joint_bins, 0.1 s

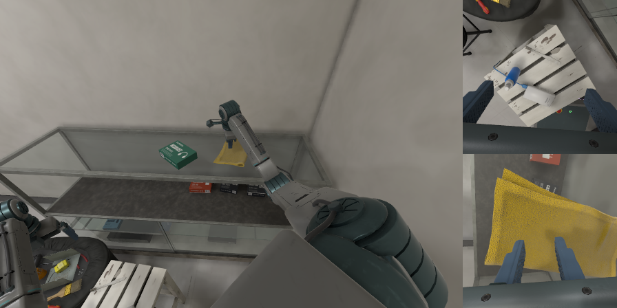R joints 38 33 89 21 -113 -65, 646 -516 1134, 22 -19 -96, 82 -50 28, 35. L joints 44 0 63 0 -107 0, 725 239 990, 0 0 -100, 0 -100 0, 110. Torso joints 894. Camera 121 -59 1617, 58 -52 -62, -67 -75 0

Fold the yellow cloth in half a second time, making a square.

129 130 126 131 129 141 82 128 128 128 128 128 128 255 128
